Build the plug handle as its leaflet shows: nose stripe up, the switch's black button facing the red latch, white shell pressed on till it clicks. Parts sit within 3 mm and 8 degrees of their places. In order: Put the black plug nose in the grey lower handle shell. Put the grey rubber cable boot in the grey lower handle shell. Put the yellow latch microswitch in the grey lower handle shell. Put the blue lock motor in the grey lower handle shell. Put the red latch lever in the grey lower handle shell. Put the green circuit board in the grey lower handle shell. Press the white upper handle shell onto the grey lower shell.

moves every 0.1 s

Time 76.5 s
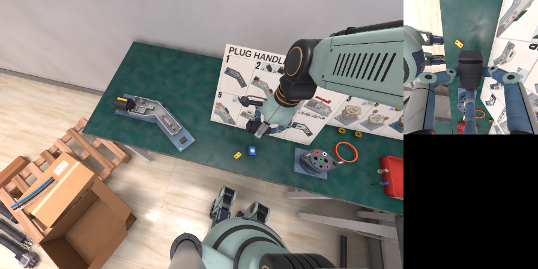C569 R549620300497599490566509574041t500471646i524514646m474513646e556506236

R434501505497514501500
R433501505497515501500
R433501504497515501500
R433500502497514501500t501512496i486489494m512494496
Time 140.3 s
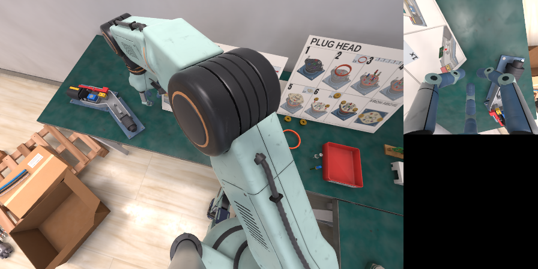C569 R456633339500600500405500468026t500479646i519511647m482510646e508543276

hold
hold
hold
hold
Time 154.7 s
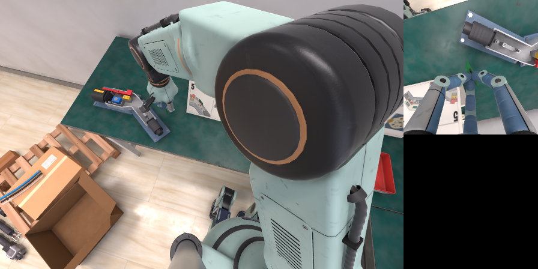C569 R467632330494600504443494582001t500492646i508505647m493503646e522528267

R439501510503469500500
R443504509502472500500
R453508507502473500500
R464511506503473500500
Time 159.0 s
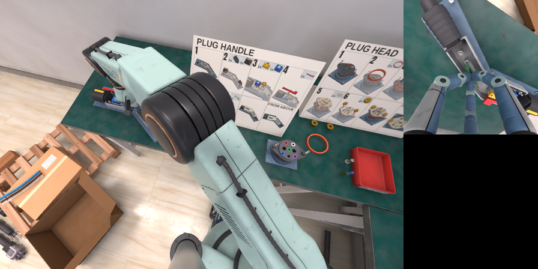C569 R440644334501600501405501532001t500492646i508505647m493503646e498554275

R499502500
R500501500t500504498
hold
hold
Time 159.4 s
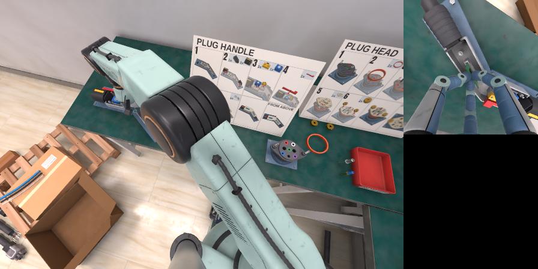C569 R440644334502600500405502531001t500492646i509505647m493503646e497556276

Rm506497496
hold
hold
R500505501
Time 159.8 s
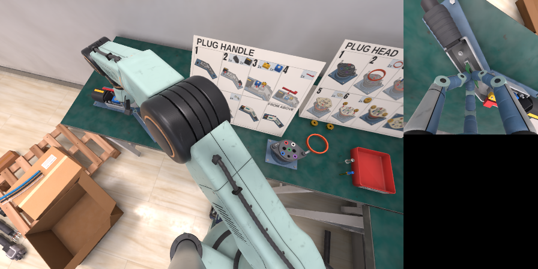C569 R440644334502600500405502531001t500492646i509505647m493503646e497555276

R500509502
R500507501
Rt500503498i495496497m505498497
Rt500501499i498499499m502500499
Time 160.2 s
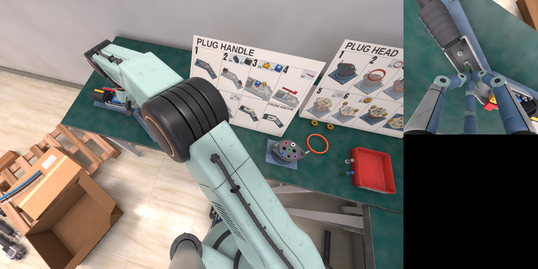C569 R440647335502600500405502531001t500492646i509504647m493502646e497557276

Rt500499500i501501500m499501500
Rt500497500i503502500m497502500
Rt500495500i504502500m495503500
Rt500490500i507504499m493505500
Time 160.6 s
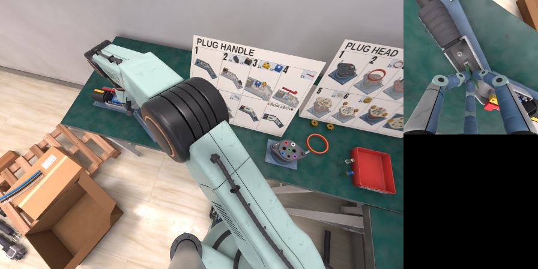C569 R440647334502600499405502531007t500489646i511506647m491504646e497557276

Rt500493501i506503500m494504501
Ri503502500m496503501
Rm498502501
hold
hold
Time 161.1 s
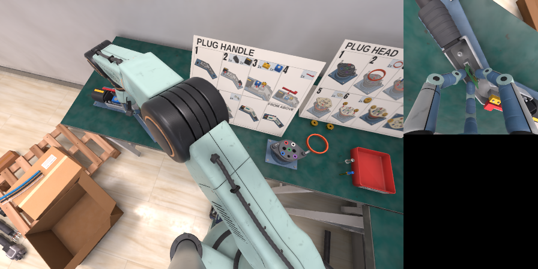C569 R440647334502600500405502531020t500482647i516509647m485509647e497557276

R500494501
R500487501
R500480500
R500477499500500501500
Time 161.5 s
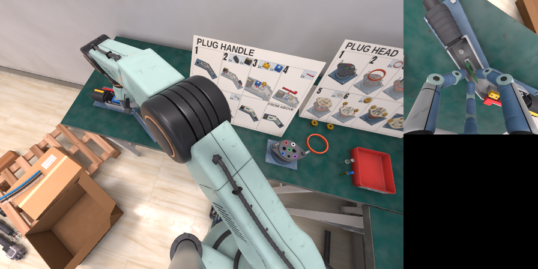C569 R440642335502600500405502531020t500482647i516509647m485509647e497555276

R501480500500501502500
R501487500
R500494500500500501500
R500498500
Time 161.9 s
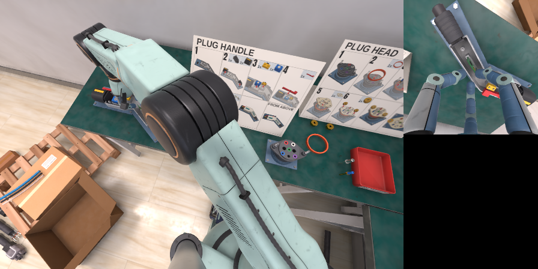C569 R440636335500600500405500532020t500482647i516509647m485509647e499551275

hold
hold
B500499500
B501496500
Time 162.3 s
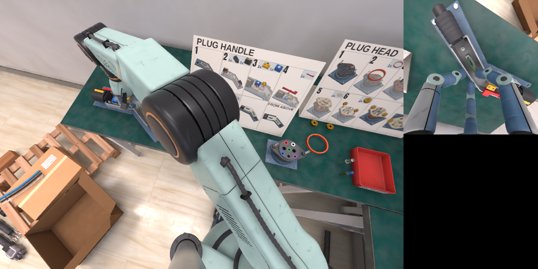C569 R441636335500600500405500532020t500482647i516509647m485509647e499551275

B503489500
B505482500
B506476500
R501499500 B507471499
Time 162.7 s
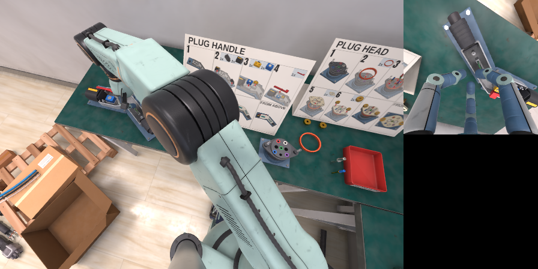C569 R441636335500600500405500532020t500482647i516509647m485509647e498551275

B508468499
B508467499
B507469500
B507472500
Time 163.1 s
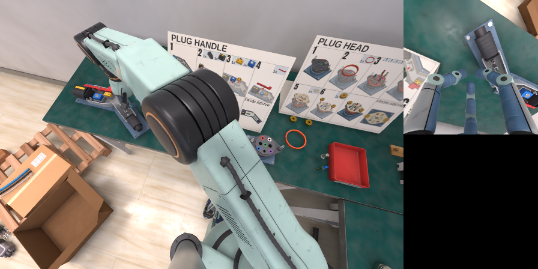C569 R440636335500600500405500532020t500482647i516509647m485509647e499551275

B506477500
B504483500
B502491500
hold
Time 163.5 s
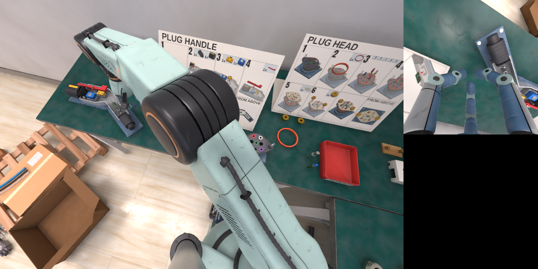C569 R440636335500600500405500532020t500482647i516509647m485509647e499551275

hold
hold
hold
hold
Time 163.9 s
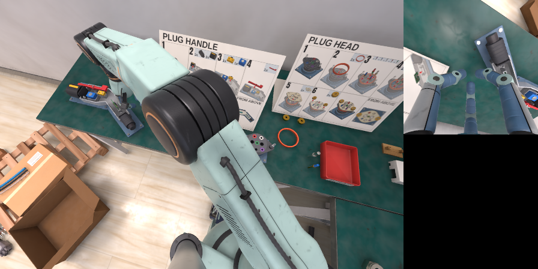C569 R440636335500600500405500532020t500482647i516509647m485509647e499551275

hold
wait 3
R503492499500499500500t500489500i510506500m489506500
R508484497t500477500i520512500m479512500
R523481494500498500500t500469500i529517500m471517500
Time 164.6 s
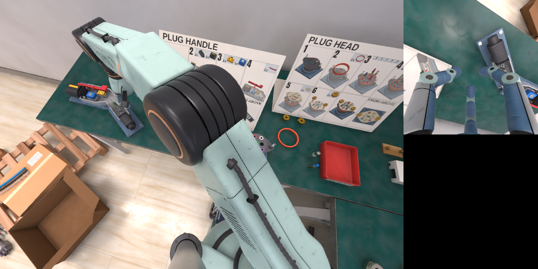C569 R443631334500600500405500531050t500466647i528516647m472516647e501548274

R539483490500497500500t500463500i533519500m467519500
R553488486t500472499i525515499m475515499
R561494484500498500500t500484499m485509499
R565499485499498499500
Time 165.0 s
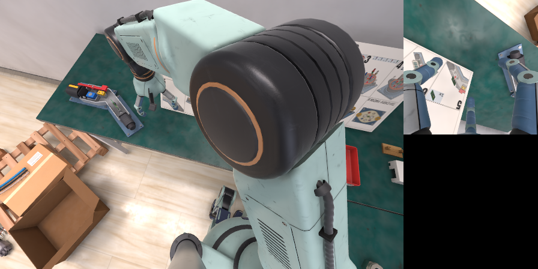C569 R463627329499600501404499527114t500434647i556533647m444532647e517531268

R567502486499498499500
R566502487499497499500i501500500
R565500487499497499500
R564499486500498499500
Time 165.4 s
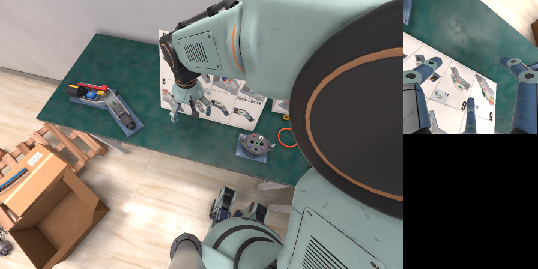C569 R496628322499600500403499523118t500433647i558534646m442534647e533519261

R564500485500498499500
R563500486499497499500
R562499488499497499500
R563498488500498499500
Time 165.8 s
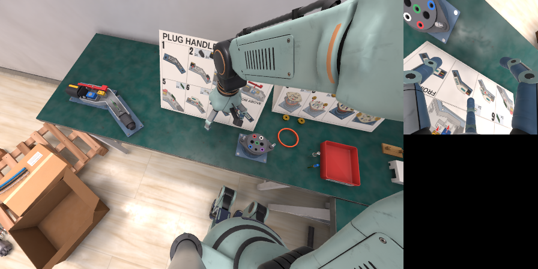C569 R524628316499600500402499519118t500433647i558534646m442534647e547513252

R563497486500498499500
R564498484500497499500
R565500484500497499500
R564500486499497499500
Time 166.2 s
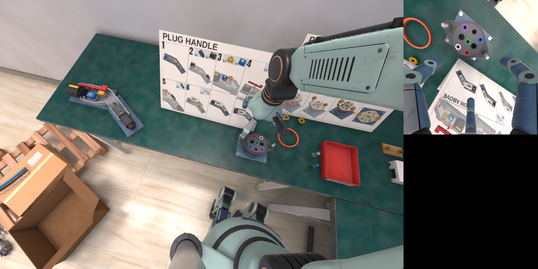C569 R551627309499600501401499515118t500433647i558533646m442534647e555509243

R563499487
R564499487500498499500
R564499487500497499500
R564499486499497498500
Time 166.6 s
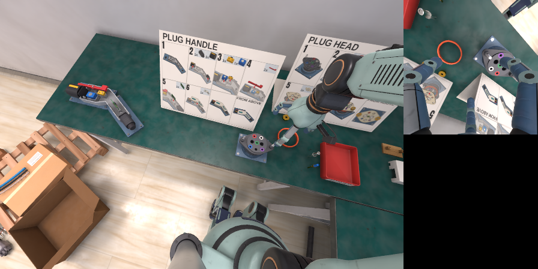C569 R575627304498600500401498512118t500433647i558533646m442534647e560508239

R566500485499498498500
R566501484500498499500
R566502485500497499500
R567501487500497498500
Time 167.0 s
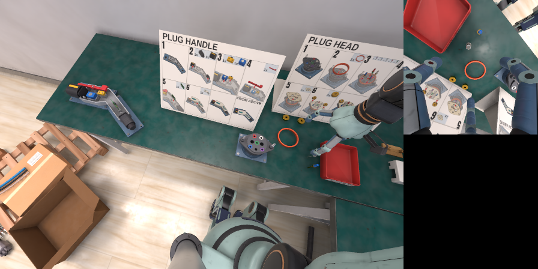C569 R608627296499600500400499508118t500433647i558533646m442534647e567509240

R567501488499497498500
R564499488499498499500
R563499487500498499500
R564499487500497499500
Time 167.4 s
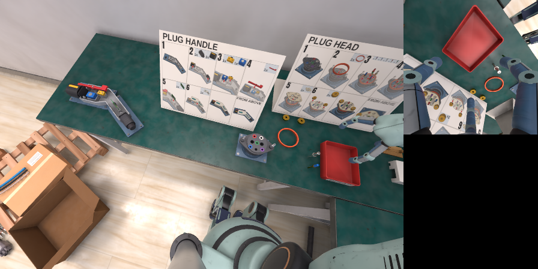C569 R635627290499600500400499504118t500433647i558533646m442534647e579514244

R563500487500497499500
R564501485500498499500
R565502484500498499500
R567502484500497499500
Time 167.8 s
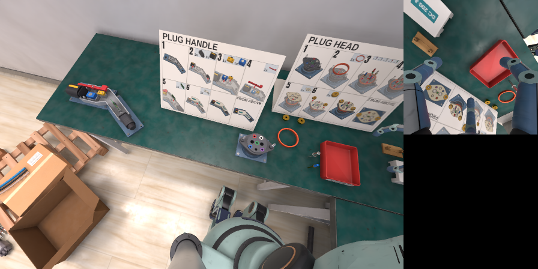C569 R659627284499600500400499501118t500433647i558533646m442534647e594522246

R568502485500497499500
R566501487500498499500
R564502488500498499500
R563509487500497499500
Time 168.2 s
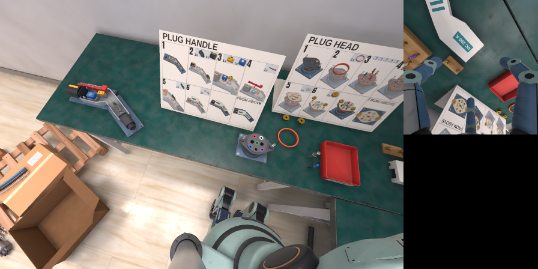C569 R691628277499600500400499496118t500433647i558533646m442534647e612538245

R557518487500497499500
R543528490500497499500
R529535493
R516531497500498499500
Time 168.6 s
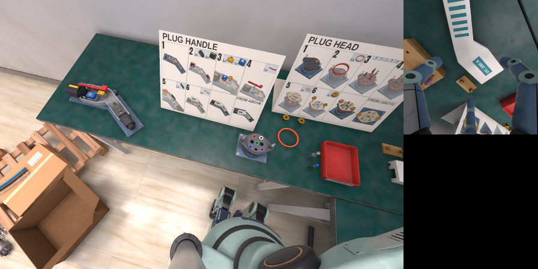C569 R708640273499600500400499492118t500433647i558533646m442534647e627559244

R507523500
R502512501
hold
R500500500500500499500
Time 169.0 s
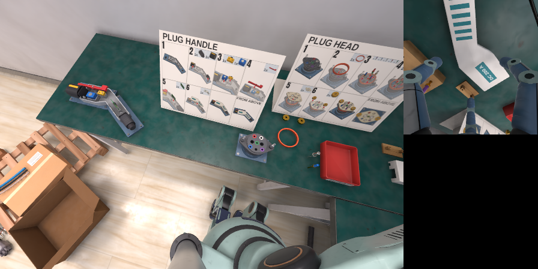C569 R709644273499600500400499491118t500433647i558533646m442534647e629564244

hold
hold
hold
hold
R499507495500501500500
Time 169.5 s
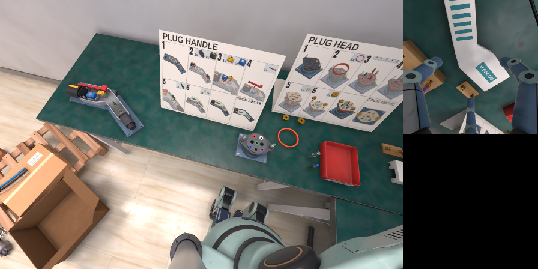C569 R709644273500600500400500491118t500433647i558533646m442534647e629563244

R497514490
R498518491500501500500
R499520496
R499520499
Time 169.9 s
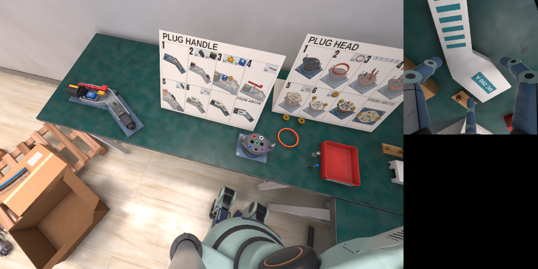C569 R708651270500600500400500493118t500433647i558533646m442534647e629563243

R500517501
R500510500
hold
hold
Rt500506500i494497500m505497500
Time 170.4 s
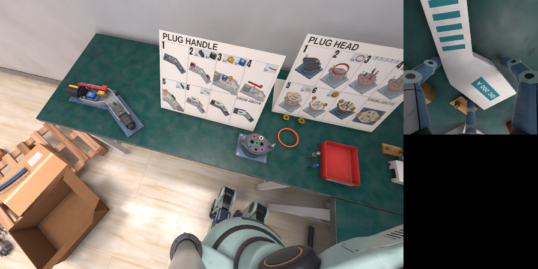C569 R708656270500600500400500493118t500433647i558533646m442534647e630565243

Rt500512500i489494500m510494500
Rt500511500i489494500m510494500
Rt500507500i489494500m510494500
Rt500494500i498499500m501500500
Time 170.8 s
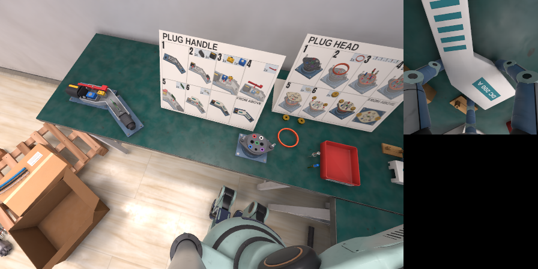C569 R708656270500600500400500493099t500442647i550529646m451528647e630565243

Rt500503501i488492500m511495500
Rt500514500i476486498m522489498
Rt500522498i468482494m531483494
Rt500520498
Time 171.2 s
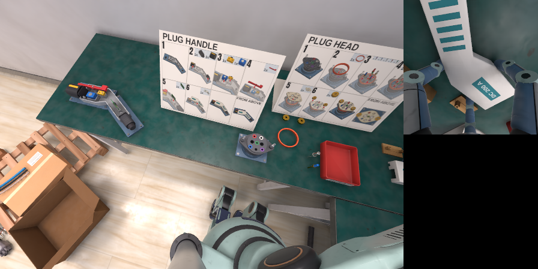C569 R708656270500600500400500493094t500443647i549528646m454522647e630565243

Ri467482494m527491495
Ri469481494m525496496
Rm526498496
Rt500517499i470480494m526499496
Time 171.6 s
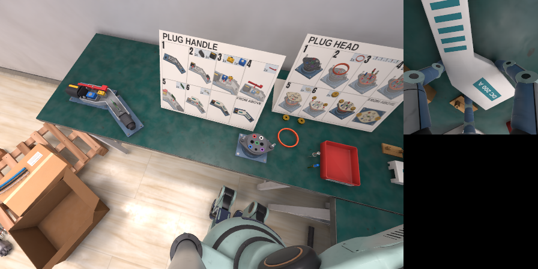C569 R708656270500600500400500493091t500445647i549529646m456519646e630565243

R500498500
R500490500
R500478500i469479494m526498496
R499462500
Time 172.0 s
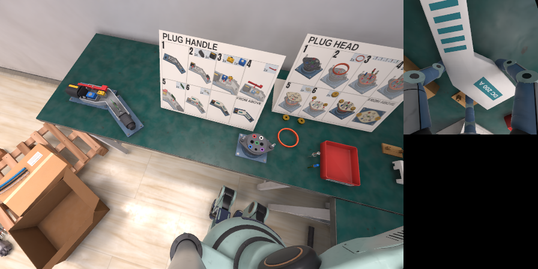C569 R708652270500600500400500493091t500445647i551528646m458521646e629563243

R499448500m525499495
R500444500
R500447500
R500460500
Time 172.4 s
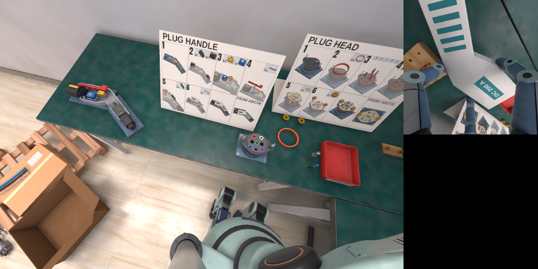C569 R708627270500600500400500493091t500446647i553528646m459522646e626555242

R500474500
R501487500t501515499i466481494m523499496
hold
R500500500
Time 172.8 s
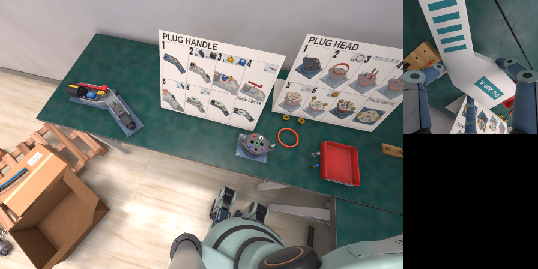C569 R708622270500600500400500493091t500446647i553528646m460523646e626554241

hold
Rt501514499
hold
B500501500
Rt501513499m522500496 B499505500
Rt501513499 B498510500
Rt501513499i465482494 B497515500
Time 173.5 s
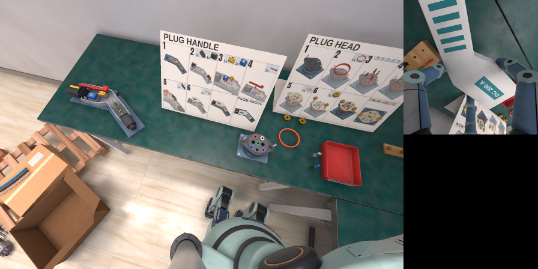C569 R708622270500600500400500493091t500446647i553528646m460523646e626554241

Rt501513499 B496520500
Rt501513499 B494524500
Rt502512499m521501496 B494528500
Rt502512499 B493530501
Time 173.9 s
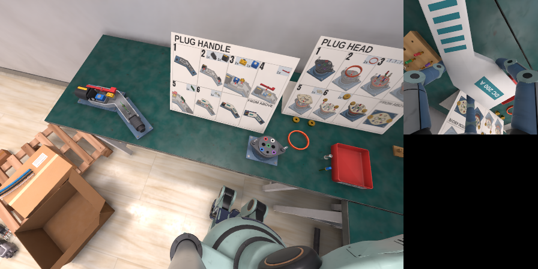C569 R708622270500600500400500493091t500446647i553528646m459523646e626554241

Rt502512499 B493533501
Rt502512499 B493535500
Rt502512499 B492537500
Rt502512499m522502496 B492536500
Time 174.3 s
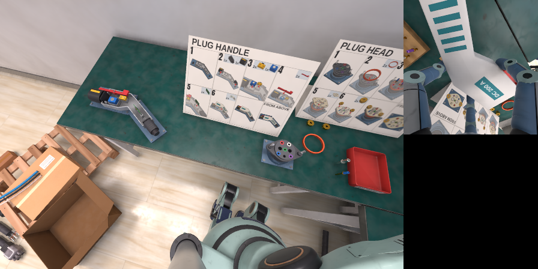C569 R708622270500600500400500493091t500446647i552529646m459523646e626554241

Rt502512499 B492536500
Rt502511499 B492535500
Rt502511500 B493533501
Rt502511500 B494531501
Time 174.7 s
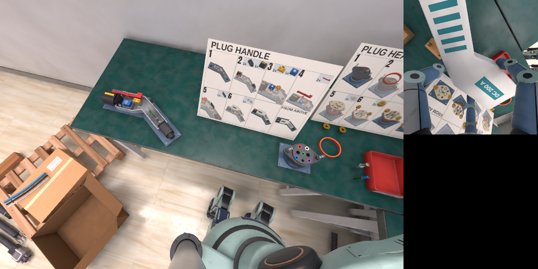C569 R708622270500600500400500493091t500446647i553529646m459524646e624554242

Rt502511500 B494528500
Rt502511499 B495524500
Rt502511499 B496519500
Rt502511499 B497515500
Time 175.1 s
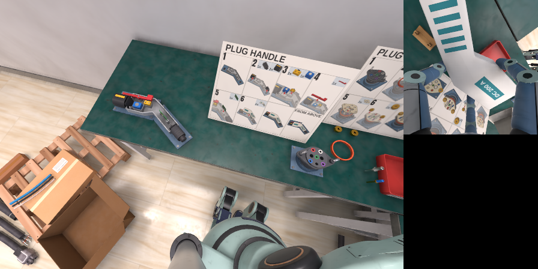C569 R708622270500600500400500493091t500446647i553529646m459524646e626554241

Rt502511499 B497510500
Rt502511499 B498505500
Rt502511499
Rt502511499
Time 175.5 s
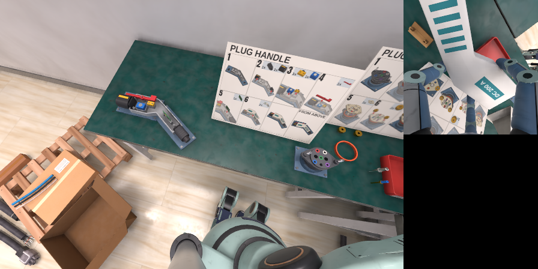C569 R708622270500600500400500493091t500447647i553529646m459524646e626554241

Rt502511499
Rt502511499
Rt502511499
Rt502511499
Rt502511499
Rt502511499i465482494
Rt502511499m522501496
Rt502511499
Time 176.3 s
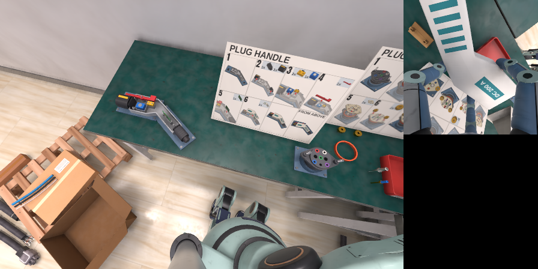C569 R708622270500600500400500493091t500447647i553529646m459524646e626554241

R497495501t502511499
R491489502t502511499
R479486506t502511499
R463488511t502511499
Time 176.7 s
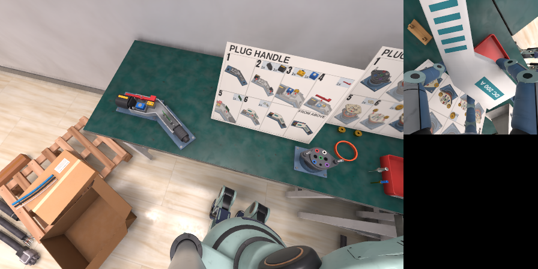C569 R705619270500600500400500493091t500447647i552529646m459524646e622548242

R451492515t502511499
R446496518t502511499
R443498519t502511499
R441498518t502511499
